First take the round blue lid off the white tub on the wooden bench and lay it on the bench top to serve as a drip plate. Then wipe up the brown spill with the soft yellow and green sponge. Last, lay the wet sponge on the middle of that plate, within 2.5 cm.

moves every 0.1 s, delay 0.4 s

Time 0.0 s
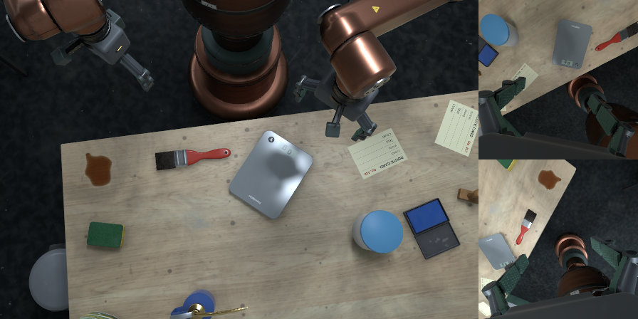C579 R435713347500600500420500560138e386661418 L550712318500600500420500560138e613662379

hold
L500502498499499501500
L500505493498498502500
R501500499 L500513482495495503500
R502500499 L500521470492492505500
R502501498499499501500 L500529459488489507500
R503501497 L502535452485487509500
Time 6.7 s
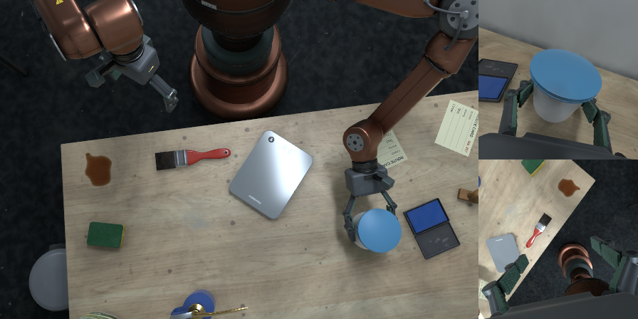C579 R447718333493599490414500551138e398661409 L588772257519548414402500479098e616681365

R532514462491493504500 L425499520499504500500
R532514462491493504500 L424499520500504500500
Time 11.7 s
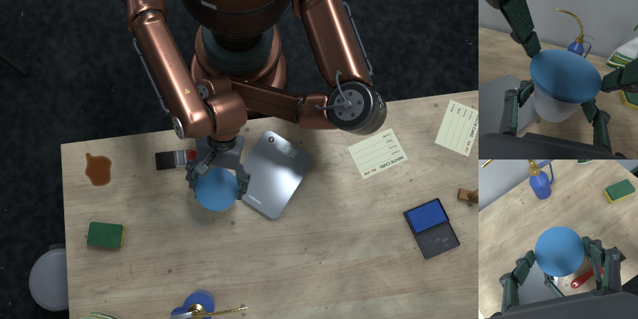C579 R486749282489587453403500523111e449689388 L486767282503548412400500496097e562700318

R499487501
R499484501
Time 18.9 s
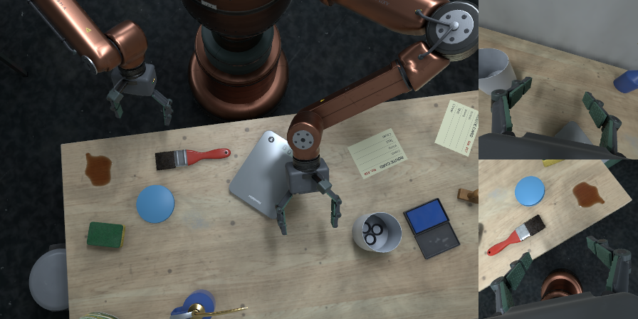C579 R433766340494592462401500515126e375674420 L540760258510564424401500487119e604685347

R493492572506498499500 L422503499508504501500
R494493565505498500500 L423504499508504501500
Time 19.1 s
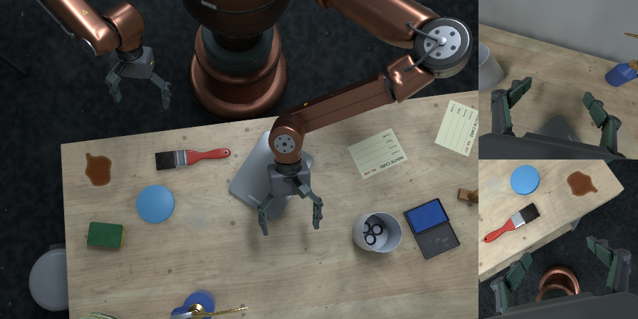C579 R432765348495593464401500514126e373672424 L531760258509567426401500489119e601687343

R495494556505498500500 L423504499508504501500
R496496542 L423505499508504500500e437507472
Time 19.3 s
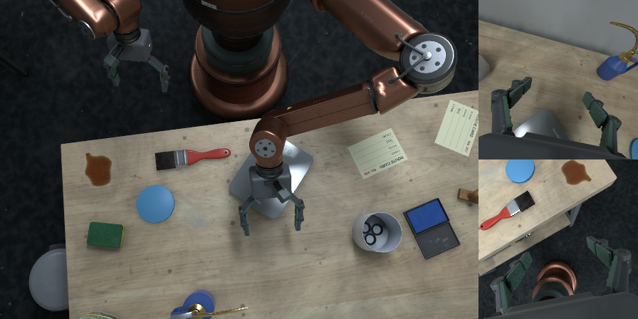C579 R431764360496594466401500513126e369669431 L519761257507570429400500491119e594688336

R497497529e494495519 L423504500508504501500e435505477
R499498517e498496511 L423504501508504500500e434504479
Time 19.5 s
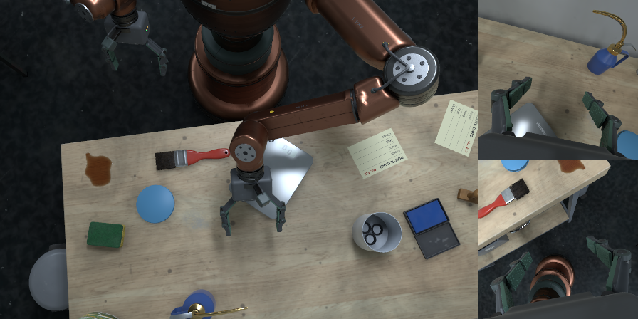C579 R430763371497595468401500512126e366667438 L507762257505573432400500493119e585690330

Re500498504 L423504501508504501500e433505484
L423504501508504500500e431507487
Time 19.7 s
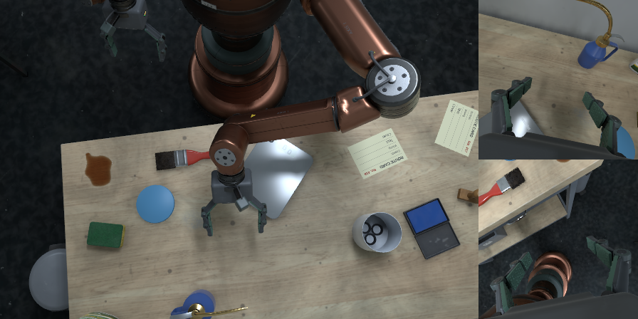C579 R429762380497595470401500511126e363666444 L495763257504576435400500495119e576691324

Re500499500 L423504501508504501500e431507491
L423504502508505500500e430507496
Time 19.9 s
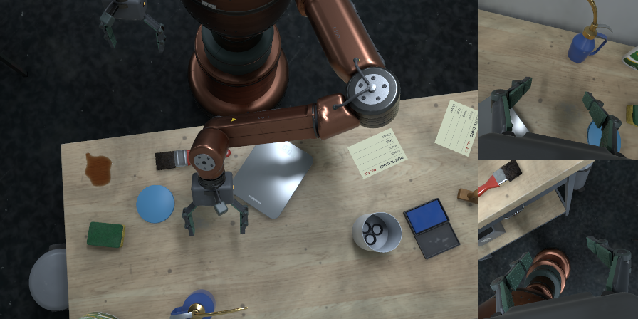C579 R428761386497596472401500510126e362666448 L483763256502579439400500497119e566692320

L423503502507505500500
L424504503507504500500
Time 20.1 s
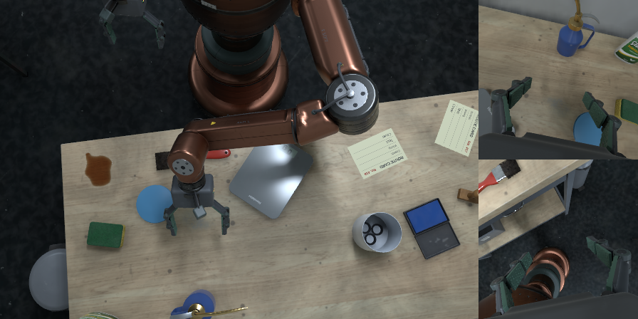C579 R428761388497596472401500510126e362665449 L468764256501582443400500499119e550693316

L423505502507504500500
L424505502507504500500
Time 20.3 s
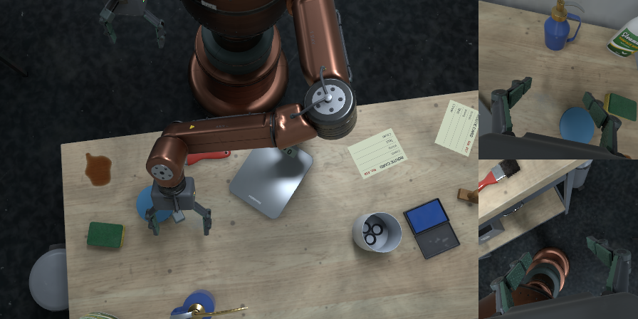C579 R428761388497596473401500510126e362665449 L459765256500584446400501500119e545694315

L426505503507504500500
L433504503506504500500
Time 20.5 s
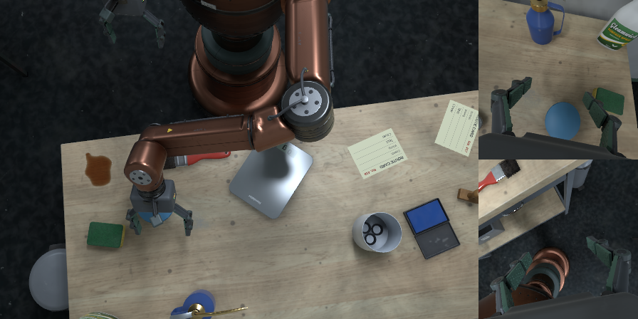C579 R428761388497596473401500510126e362665449 L448765256499587450400501503119e533695315

L442503503505503501500
L457502502504502501500
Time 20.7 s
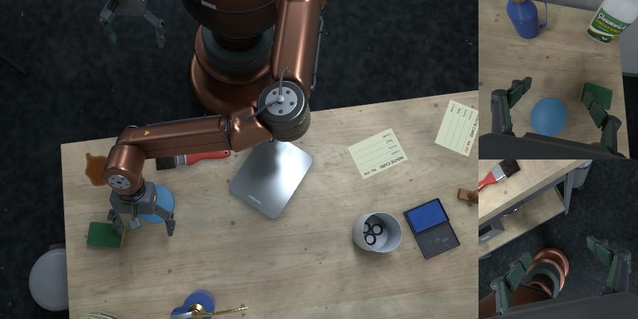C579 R428761388497596473401500510126e362665449 L436766257499589454400501505119e521697316

L471501501
L484500500501501500500
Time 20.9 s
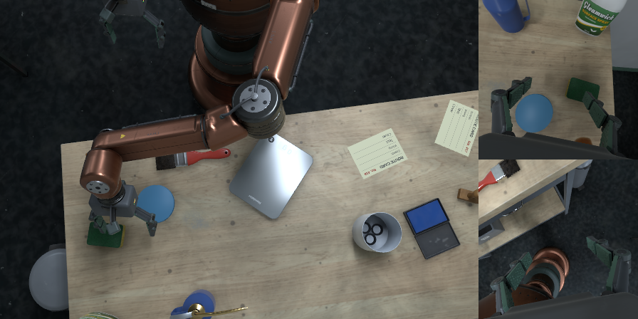C579 R428761388497596473401500510126e362665449 L424767257498591458400501507119e508700319

hold
hold
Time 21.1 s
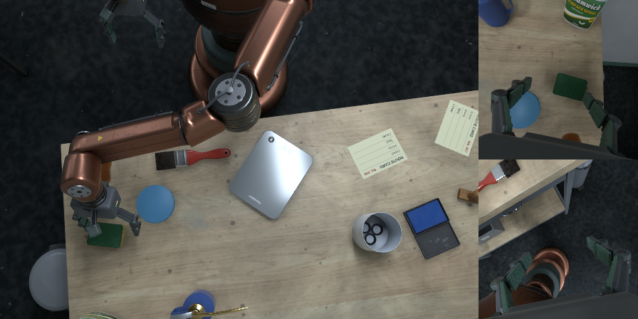C579 R428761388497596473401500510126e362665449 L414768257497592461400501509119e496702323

hold
hold
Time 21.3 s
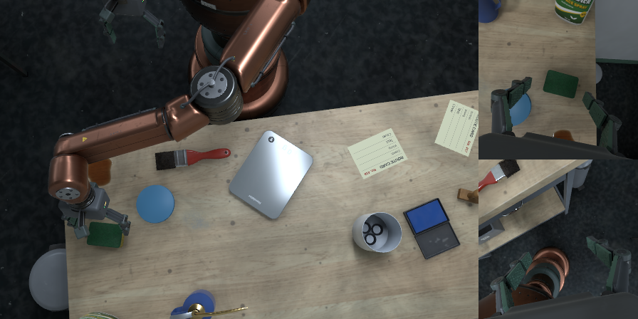C579 R428761388497596473401500510126e362665449 L407768258497593463400500509119e486704329

hold
hold
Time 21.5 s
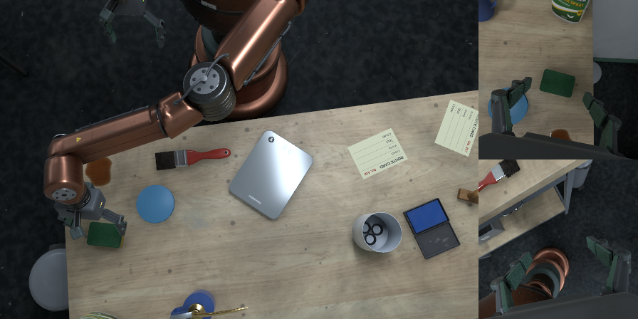C579 R428761388497596473401500510126e362665449 L406768258497593464400500510119e485705330

hold
L501500500
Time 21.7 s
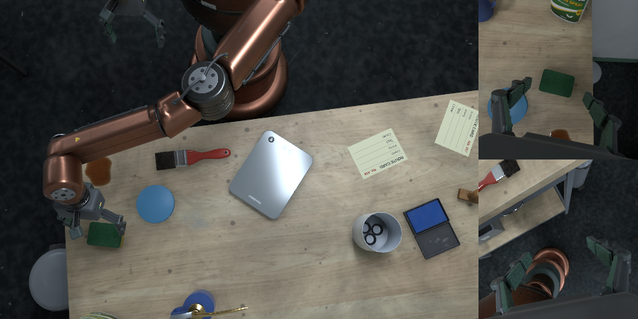C579 R428761388497596473401500510126e362665449 L406768258497593463401500510119e484705330

hold
L501500500
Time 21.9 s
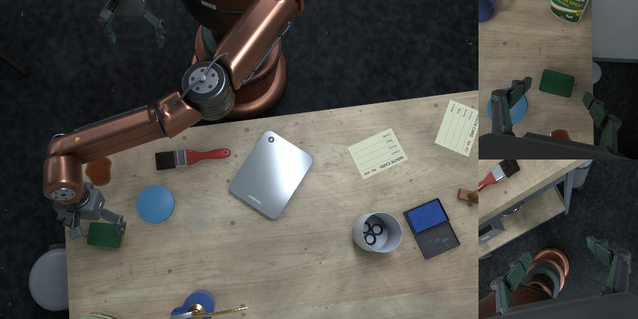C579 R428761388497596473401500510126e362665449 L406768258497593463401500510119e484705330

hold
hold
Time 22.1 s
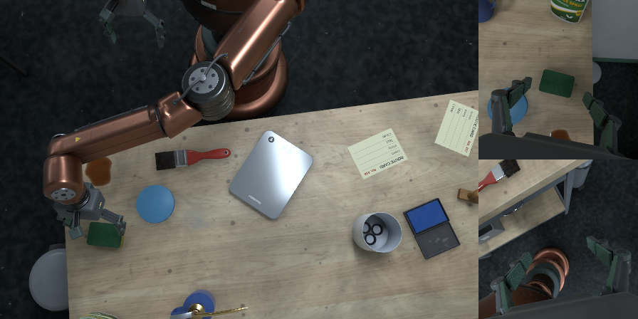C579 R428761388497596473401500510126e362665449 L406768257497593463401500510119e485705330

L500504499
L500509498
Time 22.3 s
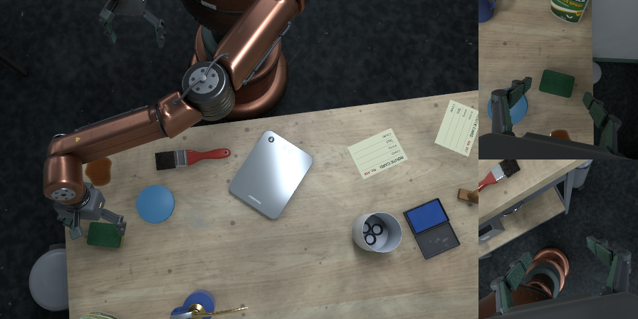C579 R428761388497596473401500510126e362665449 L406768257497593463401500510119e485705330

L500519496e496509503
L500527495e494513505
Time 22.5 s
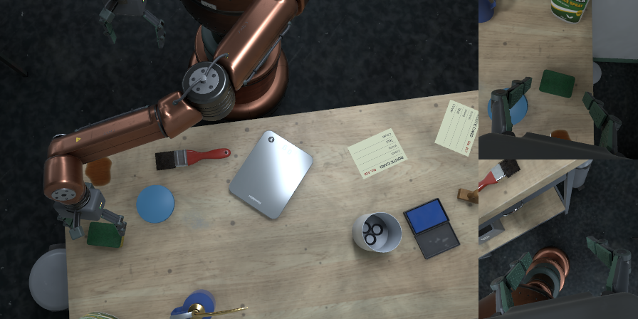C579 R428761388497596473401500510126e362665449 L406768257497593463401500510119e485705329

R500500500 L500532494
L500532494
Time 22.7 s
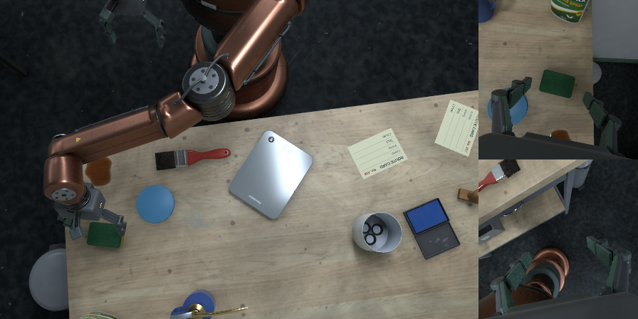C579 R428761388497596473401500510126e362665449 L406769257497593463401500510119e484705330

L500526495
L500519496
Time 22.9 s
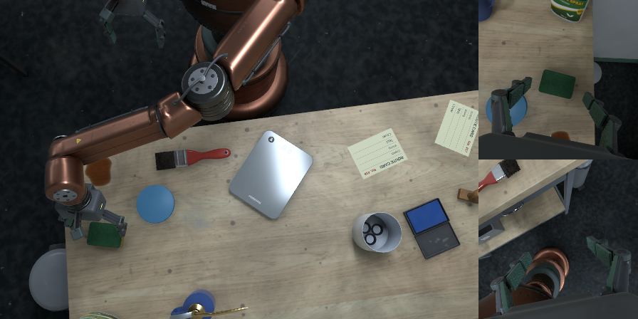C579 R428761388497596473401500510126e362665449 L406772257497593463401500510119e483707330

L500511498
hold
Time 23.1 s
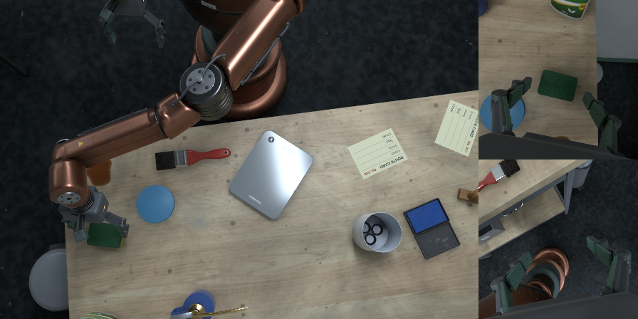C579 R428761388497596473401500510126e362665449 L406777256497593463401500510119e482710332

hold
L500500500500500500460
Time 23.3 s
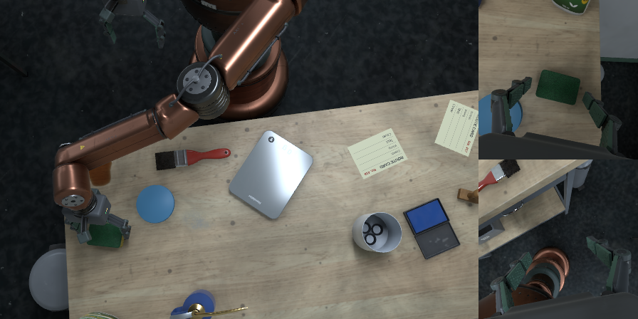C579 R428761388497596473401500510126e362665449 L406781255497593464401500510119e480713333

hold
hold
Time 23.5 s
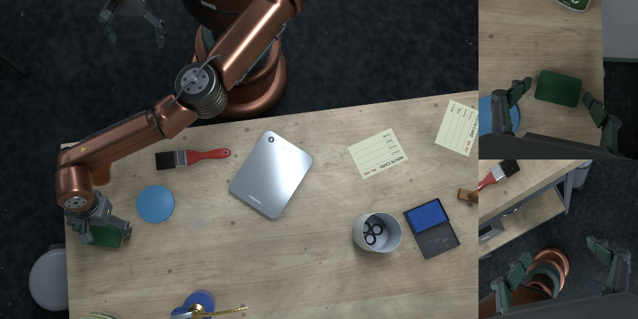C579 R428761388497596473401500510126e362665449 L406783254497593463401500510119e480713333

hold
hold
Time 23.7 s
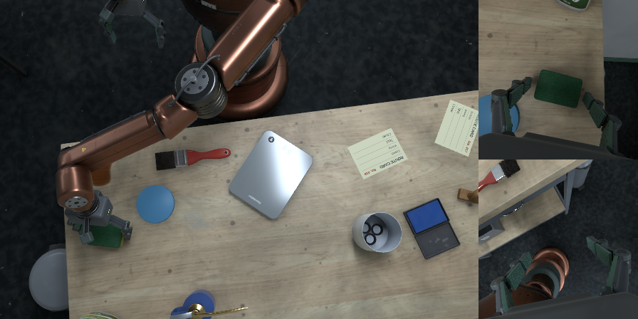C579 R428761388497596473401500510126e362665449 L406783254496593463401500510119e480714333

hold
hold
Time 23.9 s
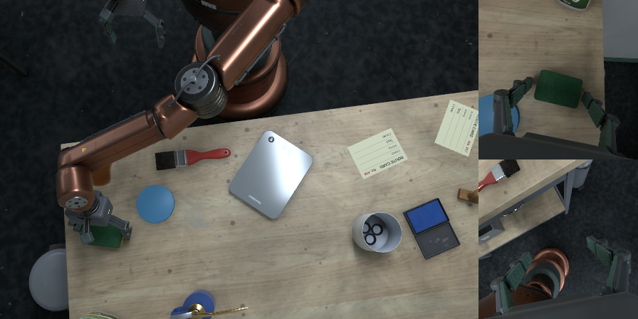C579 R428761388497596473401500510126e362665449 L406783254497593463401500510112e479714333

hold
hold
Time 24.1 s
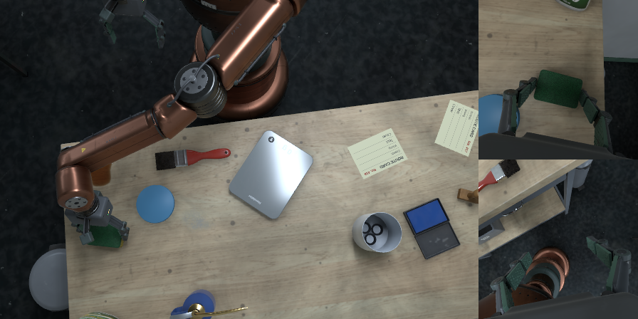C579 R428761388497596473401500510126e362665449 L406783254497593463401500510095e479714334

hold
L500496501
